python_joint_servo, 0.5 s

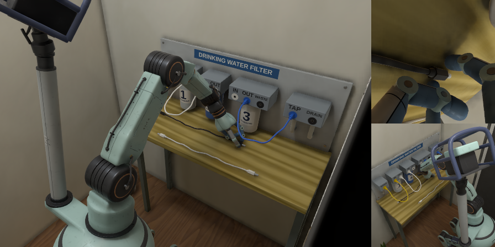R joints 2 29 95 -49 49 115, 530 -162 8, 8 -57 -82, 11 -81 58, 35, tips 0 28 102, 21 12 147, -21 12 147. Torso joints 114. Base. Camera -407 -548 821, 66 47 -58, 57 -82 -1
arm.servo_j([0.036, 0.505, 1.653, -0.848, 0.848, 2.001])
arm.gripper.move(0.035)
arm.move_thumb(0.000, 0.028, 0.102)
arm.move_index(0.021, 0.012, 0.147)
arm.move_middle(-0.021, 0.012, 0.147)
torso.move(0.114)
base.move(0.000, 0.000, 0.000)

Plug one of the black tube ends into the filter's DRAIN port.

arm.servo_j([0.036, 0.504, 1.653, -0.847, 0.848, 2.000])
arm.gripper.move(0.007)
arm.move_index(0.003, 0.002, 0.139)
arm.move_middle(-0.003, 0.002, 0.139)
